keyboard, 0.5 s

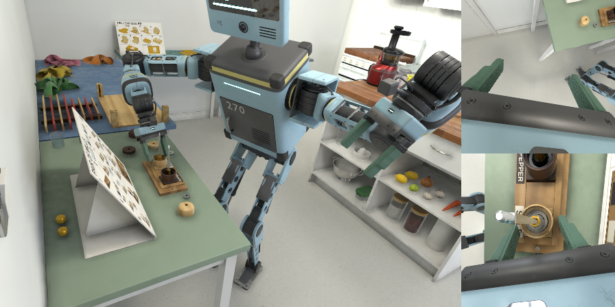R -220 620 1036, 33 88 -35, -72 0 -69, 66. L 302 289 561, -51 86 -3, -6 0 100, 110. Base. Camera 678, 5 49 87, 99 -11 0

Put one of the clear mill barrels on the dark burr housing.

R> a65 r40 w39 e8 x3
